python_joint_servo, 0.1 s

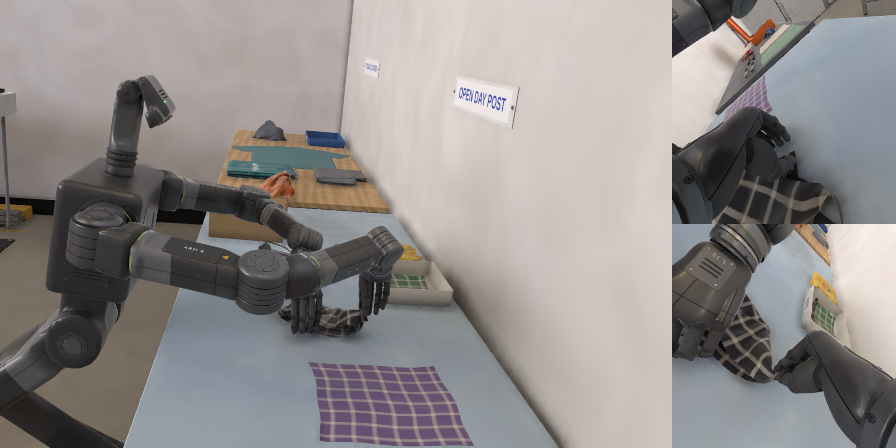R joints 91 17 -74 55 104 -72 -51, 621 -35 74, 1 0 -100, 11 99 0, 0, tips 12 42 124, 22 51 126, 4 49 125, -13 47 122, -27 49 110. L joints 84 32 -86 97 103 -46 -35, 462 -24 18, 1 -17 -98, 0 98 -17, 23, tips 14 -29 124, 21 -67 125, 4 -66 125, -13 -67 122, -28 -69 109. Torso joints 202. Base. Camera 358 -1380 674, 12 95 -28, 99 -10 10
right.servo_j([1.580, 0.299, -1.299, 0.956, 1.818, -1.255, -0.890])
right.gripper.move(0.000)
right.move_thumb(0.012, 0.042, 0.124)
right.move_index(0.022, 0.051, 0.126)
right.move_middle(0.004, 0.049, 0.125)
right.move_ring(-0.013, 0.047, 0.122)
right.move_little(-0.027, 0.049, 0.110)
left.servo_j([1.468, 0.558, -1.505, 1.701, 1.789, -0.807, -0.612])
left.gripper.move(0.023)
left.move_thumb(0.014, -0.029, 0.124)
left.move_index(0.021, -0.067, 0.125)
left.move_middle(0.004, -0.066, 0.125)
left.move_ring(-0.013, -0.067, 0.122)
left.move_little(-0.028, -0.069, 0.109)
torso.move(0.202)
base.move(0.000, 0.000, 0.000)

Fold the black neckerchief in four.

right.servo_j([1.581, 0.299, -1.299, 0.957, 1.818, -1.256, -0.889])
right.move_thumb(0.017, 0.059, 0.118)
right.move_index(0.020, 0.040, 0.121)
right.move_middle(0.004, 0.045, 0.123)
left.servo_j([1.472, 0.572, -1.526, 1.758, 1.756, -0.784, -0.559])
left.gripper.move(0.024)
left.move_thumb(0.015, -0.027, 0.124)
left.move_middle(0.004, -0.067, 0.125)
left.move_little(-0.028, -0.070, 0.109)
